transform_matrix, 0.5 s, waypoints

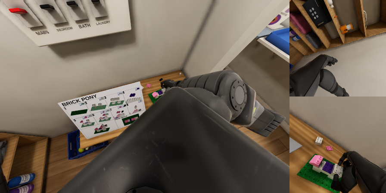R 214 -425 796, 8 15 -99, 93 -36 2, 16, tips 17 25 107, 19 67 108, 7 45 63, -10 43 55, -22 42 51. L 533 356 1128, 97 -21 14, -25 -88 40, 96, tips 15 12 123, 21 -106 124, 4 -106 125, -13 -107 122, -28 -104 102. Base. Head -44 62. Camera 37 -45 1437, 34 -33 -88, -69 -72 0
right matrix: 0.348 0.934 0.078 0.214 0.922 -0.356 0.152 -0.425 0.170 0.019 -0.985 0.796; gripper: 0.016; thumb: 0.017 0.025 0.107; index: 0.019 0.067 0.108; middle: 0.007 0.045 0.063; ring: -0.010 0.043 0.055; little: -0.022 0.042 0.051
left matrix: -0.036 -0.247 0.968 0.533 0.418 -0.884 -0.210 0.356 0.908 0.398 0.135 1.128; gripper: 0.096; thumb: 0.015 0.012 0.123; index: 0.021 -0.106 0.124; middle: 0.004 -0.106 0.125; ring: -0.013 -0.107 0.122; little: -0.028 -0.104 0.102
base: 0.000 0.000 0.000
head: -0.768 1.081

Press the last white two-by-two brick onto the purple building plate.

right matrix: 0.347 0.935 0.078 0.214 0.922 -0.355 0.153 -0.425 0.170 0.019 -0.985 0.789; gripper: 0.001; thumb: 0.017 0.039 0.102; index: 0.021 0.050 0.099; ring: -0.010 0.044 0.055; little: -0.022 0.042 0.052
left matrix: -0.035 -0.246 0.969 0.533 0.419 -0.884 -0.210 0.356 0.907 0.398 0.134 1.128
head: -0.766 1.080
